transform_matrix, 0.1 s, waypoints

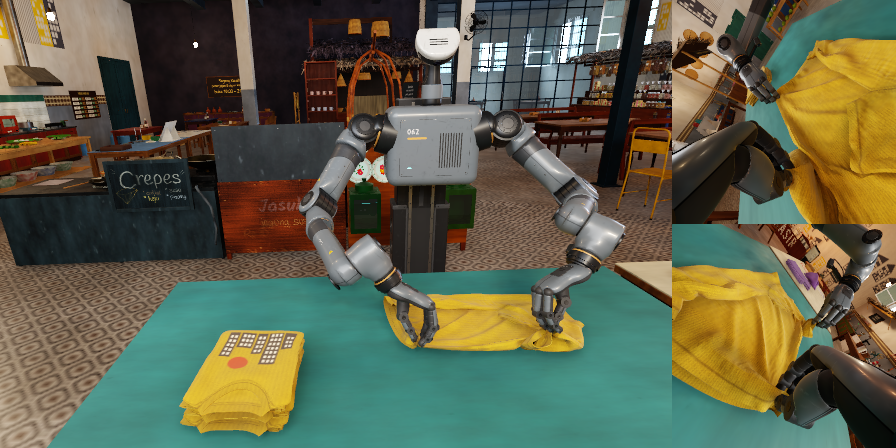R 592 -119 841, 24 2 -97, -2 100 1, 0, tips 18 43 121, 25 60 125, 6 59 125, -13 53 121. L 597 174 874, 29 2 -96, -11 99 -2, 0, tips 17 -44 121, 24 -58 125, 6 -57 124, -13 -52 121. Base. Camera 1348 -259 1367, -95 -4 -32, -3 100 -3
right matrix: -0.970 -0.021 0.244 0.592 -0.018 1.000 0.017 -0.119 -0.244 0.012 -0.970 0.841; gripper: 0.000; thumb: 0.018 0.043 0.121; index: 0.025 0.060 0.125; middle: 0.006 0.059 0.125; ring: -0.013 0.053 0.121
left matrix: -0.949 -0.113 0.294 0.597 -0.113 0.993 0.016 0.174 -0.294 -0.018 -0.956 0.874; gripper: 0.000; thumb: 0.017 -0.044 0.121; index: 0.024 -0.058 0.125; middle: 0.006 -0.057 0.124; ring: -0.013 -0.052 0.121
base: 0.000 0.000 0.000

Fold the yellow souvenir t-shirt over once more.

right matrix: -0.949 -0.021 0.316 0.580 -0.015 1.000 0.019 -0.120 -0.316 0.014 -0.949 0.842; thumb: 0.022 0.069 0.107; index: 0.023 0.038 0.116; middle: 0.006 0.047 0.120
left matrix: -0.925 -0.117 0.361 0.558 -0.121 0.993 0.011 0.172 -0.359 -0.034 -0.933 0.874; thumb: 0.022 -0.070 0.107; index: 0.022 -0.038 0.116; middle: 0.006 -0.047 0.120
base: 0.000 0.000 0.001
